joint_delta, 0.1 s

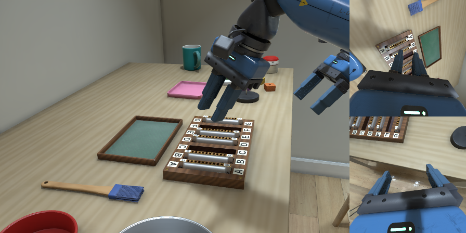R joints 29 -18 115 33 -68 128, 436 -282 62, 65 22 -73, 32 -95 0, 94. L joints -25 26 84 -11 -86 -97, 634 4 142, 43 0 -90, 77 -51 37, 26. Torso joints 697. Camera 540 559 371, 27 -88 -40, -96 -27 -5

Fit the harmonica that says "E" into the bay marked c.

R500500500500500499500 L463495471462571318500
